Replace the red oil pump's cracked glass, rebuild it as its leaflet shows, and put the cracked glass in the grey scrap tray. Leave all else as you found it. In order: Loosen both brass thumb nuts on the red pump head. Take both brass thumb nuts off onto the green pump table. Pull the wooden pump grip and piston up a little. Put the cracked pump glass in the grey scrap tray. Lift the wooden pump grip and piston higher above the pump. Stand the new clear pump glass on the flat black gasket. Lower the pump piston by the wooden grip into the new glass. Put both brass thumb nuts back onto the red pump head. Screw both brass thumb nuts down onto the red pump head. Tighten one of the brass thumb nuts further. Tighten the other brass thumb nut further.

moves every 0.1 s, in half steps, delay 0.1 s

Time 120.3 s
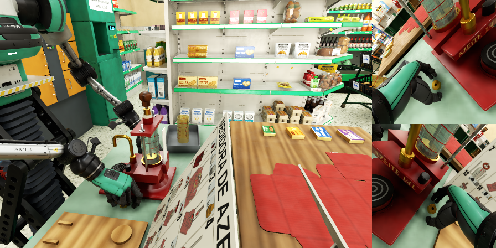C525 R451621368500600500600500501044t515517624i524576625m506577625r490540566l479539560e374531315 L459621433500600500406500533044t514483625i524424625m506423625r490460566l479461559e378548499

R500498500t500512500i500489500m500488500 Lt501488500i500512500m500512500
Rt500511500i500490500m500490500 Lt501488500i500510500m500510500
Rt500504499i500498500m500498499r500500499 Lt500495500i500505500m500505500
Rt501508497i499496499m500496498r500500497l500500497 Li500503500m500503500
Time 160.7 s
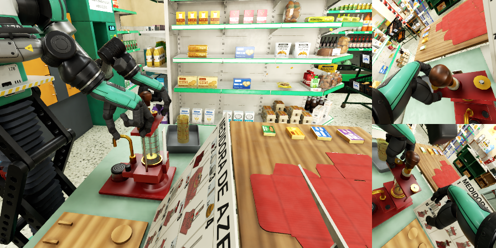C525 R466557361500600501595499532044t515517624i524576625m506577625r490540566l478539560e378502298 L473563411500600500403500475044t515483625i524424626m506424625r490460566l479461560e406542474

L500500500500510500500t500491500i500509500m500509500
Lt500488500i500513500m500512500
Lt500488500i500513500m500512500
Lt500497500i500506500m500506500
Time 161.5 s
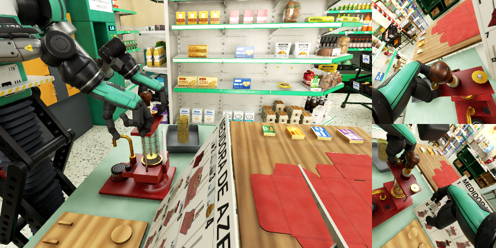C525 R465557361500600501595499532044t515517624i524576625m506577625r490540566l478539560e378502298 L472563410500600500402500481019t515472624i523438624m506438624r490460564l478461558e406542476

Lt506453474i496524490m499520490r500500497l501499498
L506498502501502498500l501500498
L506498502501516498500r500500497l500500498
L505498497500532500500t505453473i493522490r500500497l500500498
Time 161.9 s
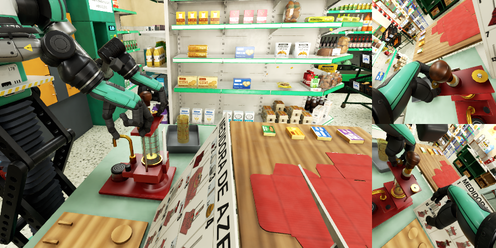C525 R465557361501600501595499532044t515517624i524576625m506577625r490540566l478539560e378502298 L472563411500600500402500482017t517472624i527440624m509439624r490460561l479460555e406542477

L505498497500544500500
L504498499500552500500i493520491r500499498l500499498
L504498499499554497500
L504498499498556499500e505482548
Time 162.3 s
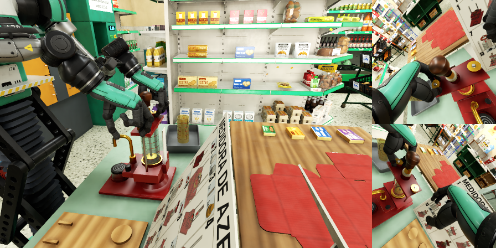C525 R465557361501600501595499532044t515517624i524576625m506577625r490540566l478539560e378502298 L472563410499600501401499513014t521471624i531444623m509440623r490460558l479460553e406540485

L504498501500556500500t499455475i490515493m496518491r499499499l500499499
L504498501500554500500t497456476i490514493
L504498501499548497500t494457477m496516492r500499499l500499499
L504498501498538499500i493519491r500499499
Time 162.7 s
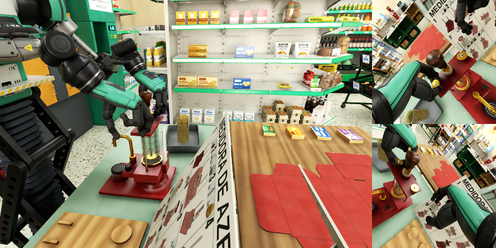C525 R466557361500600501595499532044t515517624i524576625m506577625r490540566l478539560e378502298 L473563410500600501413499549013t527469623i526441624m508441623r490459557l478459552e408537492

L505498504500524500500
L507498504t491459476i495522489m501517491r500499499
hold
Lt488459477i495521490
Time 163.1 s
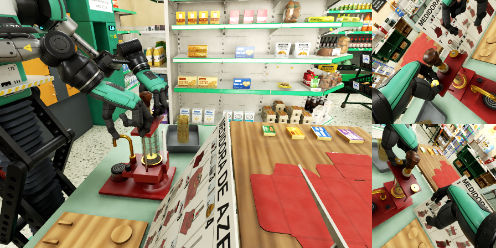C525 R465557361501600501595499532044t515517624i524576625m506577625r490540566l478539560e378502298 L473563410500600501420500561011t530467623i527441624m508441623r490458556l478458551e408535494

Lt485459477i492517492m496513494
Lt483460478i490513494m497511495
Lt492478492i494507498m499506498
Lt503501500i503502499m502502499
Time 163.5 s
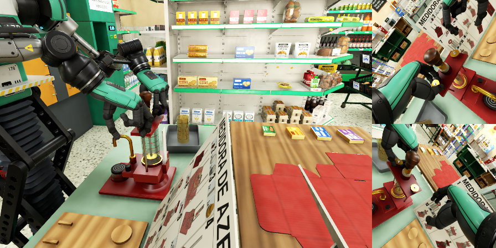C525 R465557361501600501595499532044t515517624i524576625m506577625r490540566l478539560e378502298 L472563410500600500420500561011t527467623i525441624m505441623r490457556l478458551e408536494

Lt503502500i505502499m502501499
Lt501502500i502500499m502500499
Lt499501500i501499500m501498500
Lt498502500i501497500m501497500r500500501
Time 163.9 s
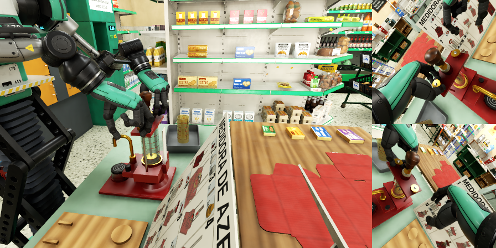C525 R466557361500600501595499532044t515517624i524576625m506577625r490540566l478539560e378502298 L473563410500600500421500561015t533471623i531441624m508441623r490457556l478458551e408535494

Lt491508501i499490501m501488502r500503503l500500503
Lt489513501i496486501m500482502r500502506l500501504
Lt486513501i494489501m498486502r500501504l501502506
Lt488505501i496494501m498495501r500500503l500501503
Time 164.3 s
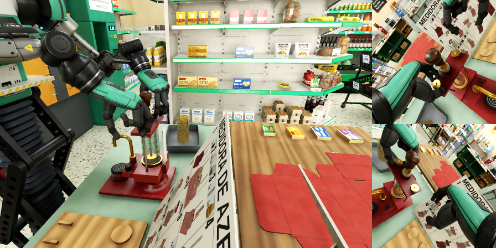C525 R466557361500600501595499532044t515517624i524576625m506577625r490540566l478539560e378502298 L473563411500600500421500561037t524480624i529429625m508426625r490460560l478459554e408535494

R500500500 Lt493499500i497498500m499501500r500500502
Li498499500r500500502l500500502
L498500499500492500500t500497500m500501500r500500502
L498500499500476500500r500500502
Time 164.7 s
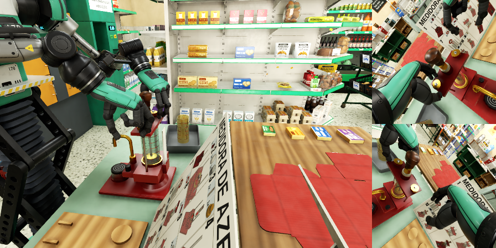C525 R466557361500600501595499532044t515517624i524576625m506577625r490540566l478539560e378502298 L473563411500600500420500560041t515482624i525426625m507425625r490460563l478460557e408536493

L497500501500456500500r500500502
L497500501500438500500r500500502l500501501
L498500499500428500500
L498500499501424498500
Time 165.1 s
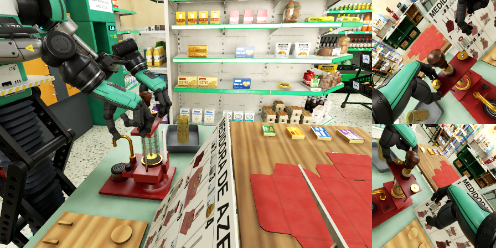C525 R466557361500600501595499532044t515517624i524576625m506577625r490540566l478539560e378502298 L473563411500600500405500530040t515481624i524426625m507425625r490460565l478461559e406539487

L498500499501430498500
L498500499500446500500l501500500
L500500500502466501500t500494500i500505500m499506500
L500500500t500489500i500510500m499511500
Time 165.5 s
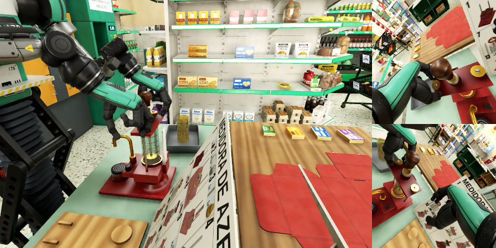C525 R466557361500600501595499532044t515517624i524576625m506577625r490540566l478539560e378502298 L473563411500600499401500486040t515480624i524426625m507425625r490460566l479461559e406542477

Lt500488500i500511500m500512500
Lt500497500i500511500m500512500
Lt501494498i499500500m500501499
Lt502477492i498506497m499506496r500500498l500500498
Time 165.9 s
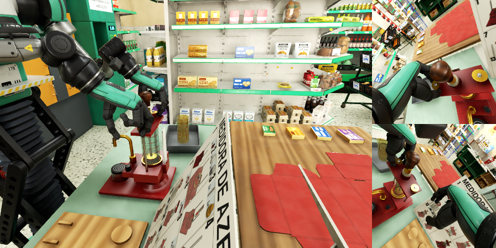C525 R465557361501600501595499532044t515517624i524576625m506577625r490540566l478539560e378502298 L472563411500600500401500483022t515475625i524437626m506439626r490460566l479461559e406542476

L502502501500500500500t505459481i497514493m499513491r500500497
Lt507451473i497521490m499519489l501500497
Lt507454474m500517490r500500497
Lt507453474i496523491m500519491r500500497l501500498
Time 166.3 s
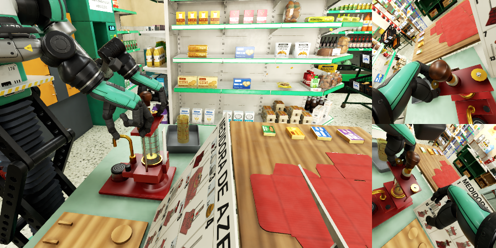C525 R465557361501600501595499532044t515517624i524576625m506577625r490540566l478539560e378502298 L472563410500600500401500483017t515470623i524437624m504440623r491460563l479461557e406542476

L506498502500508500500i496523490l500500498e506496513
L506498502500522500500r500500497l500500498
L506498500501536498500i500525489l500500498
L506498500501546498500t504452473m499516491r499500497l500499498
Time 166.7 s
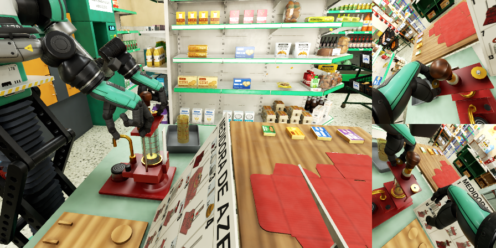C525 R465557361500600501595499532044t515517624i524576625m506577625r490540566l478539560e378502298 L472563411499600501400499493017t518471624i519437624m506442623r491460560l479461554e406541480

L505498497498552499500
L507498498498554499500t500452473i494522491m500515492r500499498l500499498
L509498499498556499500
L507498498499556497500
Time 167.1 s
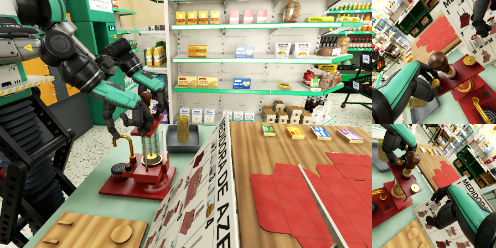C525 R465557361501600501595499532044t515517624i524576625m506577625r490540566l478539560e378502298 L472563411499600501404499527015t523470624i524437625m505444623r490460557l479460552e407539489

L506498496499552497500t495453473i497525489m499513493r499499499l500499499
L504498495500544500500t491453473i498526488m499511494
L504498495500532500500
Lt487454473i499527487m500508495r500498499
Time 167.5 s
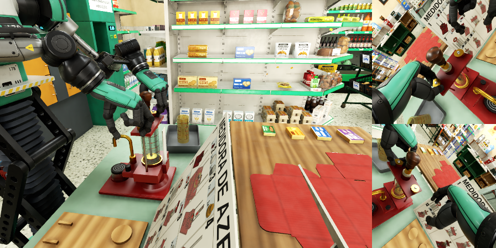C525 R465557361501600500595499532044t515517624i524576625m506577625r490540566l478539560e378502298 L473563411499600500418499557012t529469623i522436625m505447622r490459556l478459551e408536494

hold
Lt485455474i497525489m500506497
hold
Lt495475490i499513495m500503498
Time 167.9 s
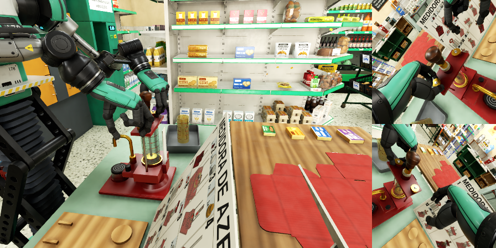C525 R465557361501600500595499532044t515517624i524576625m506577625r490540566l478539560e378502298 L473563411500600500420500560012t529469623i521436625m505447622r490457555l478459551e408536494

Lt501500500i501501500m500500499
Lt500501500i502500500m500499500
Lt499502500i501499500m500498500
Lt498501500i501498500m500497500
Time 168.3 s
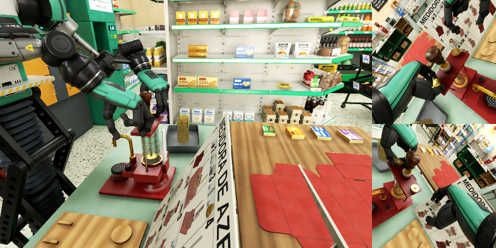C525 R466557361500600500595499532044t515517624i524576625m506577625r490540566l478539560e378502298 L473563411500600500420500560016t531472624i522435625m505447622r490457555l478459551e408536494

L499498496t498501500i500497500m500497500
Lt492507500i500491500m501486502r500502504l500501503
Lt489510501i501489501m501479503r500501503
Lt484510500i501493500m501483502r500502507l501502506
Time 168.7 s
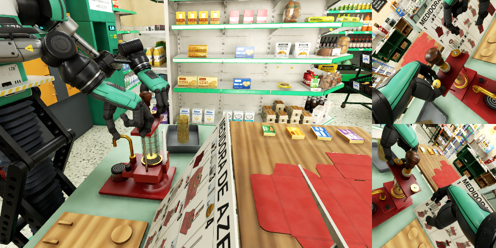C525 R466557361500600501595499532044t515517624i524576625m506577625r490540566l478539560e378502298 L473563411500600500420500561029t527477624i523429625m505437623r490458557l478459552e408536494

Lt490504500i501498500m501493501r500501504l500501504
Lt496499500i500502500l500500502
Lr500500502l500500502
L500500500500492500500i500501500r500500502
